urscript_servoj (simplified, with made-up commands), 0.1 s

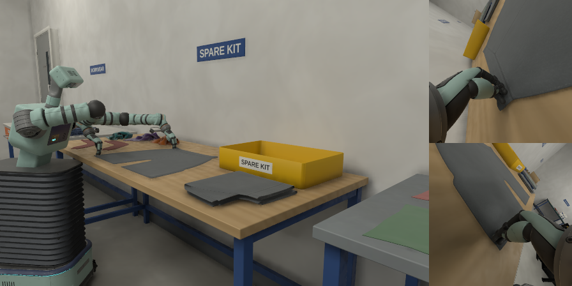R joints 125 6 -85 115 -152 146 -70, 327 69 12, 4 -3 -100, 82 -56 5, 0, tips 10 54 98, 17 34 102, 3 36 100. L joints 80 67 -54 79 100 -58 -3, 710 281 12, 19 11 -98, -73 68 -6, 0, tips 11 -57 97, 18 -43 101, 5 -29 100. Torso joints 103. Base. Camera 1089 -1603 349, -7 98 -16, 100 7 0
right: servoj([2.1850, 0.1036, -1.4890, 2.0129, -2.6493, 2.5403, -1.2158])
right: rq_move(255)
right: set_thumb([0.010, 0.054, 0.098])
right: set_index([0.017, 0.034, 0.102])
right: set_middle([0.003, 0.036, 0.100])
left: servoj([1.3975, 1.1689, -0.9339, 1.3722, 1.7443, -1.0161, -0.0532])
left: rq_move(255)
left: set_thumb([0.011, -0.057, 0.097])
left: set_index([0.018, -0.043, 0.101])
left: set_middle([0.005, -0.029, 0.100])
set_torso([0.103])
set_base([0.000, 0.000, 0.0000])

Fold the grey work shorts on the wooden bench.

right: servoj([2.2015, 0.1151, -1.4759, 2.0157, -2.6347, 2.5430, -1.2258])
right: set_thumb([0.018, 0.077, 0.081])
right: set_index([0.014, 0.014, 0.088])
right: set_middle([0.004, 0.032, 0.098])
left: servoj([1.4119, 1.1691, -0.9316, 1.3675, 1.7546, -1.0331, -0.0489])
left: set_thumb([0.018, -0.077, 0.080])
left: set_index([0.017, -0.027, 0.093])
left: set_middle([0.005, -0.024, 0.097])
set_base([0.000, 0.000, -0.0001])
